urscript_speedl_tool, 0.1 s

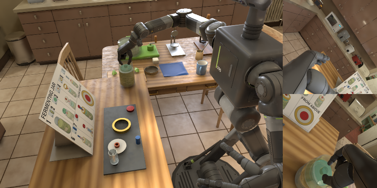R -133 667 1156, -3 100 4, -100 -2 -9, 14, tips 15 26 124, 16 68 125, 6 43 72, -10 40 62, -21 39 57. L 155 478 313, -75 9 66, 63 -19 75, 96, tips 15 12 123, 21 -106 124, 4 -106 125, -13 -107 122, -28 -104 102. Base. Camera 1718, -3 62 78, 100 5 0

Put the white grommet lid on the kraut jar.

speedl(in_tool([0.049, 0.014, -0.188, 0.00, 0.13, 0.00]), a=5) # right
rq_move(189) # right
set_thumb([-0.002, -0.028, 0.000]) # right
set_index([-0.002, 0.033, -0.001]) # right
set_middle([0.000, 0.000, 0.000]) # right
set_ring([0.000, 0.000, 0.000]) # right
set_little([0.004, -0.008, 0.011]) # right
speedl(in_tool([0.000, 0.002, -0.002, 0.00, 0.00, 0.00]), a=5) # left
rq_move(0) # left
set_thumb([0.000, 0.000, 0.000]) # left
set_index([0.000, 0.000, 0.000]) # left
set_middle([0.000, 0.000, 0.000]) # left
set_ring([0.000, 0.000, 0.000]) # left
set_little([0.000, 0.000, 0.000]) # left
set_base([0.000, 0.000, 0.00])
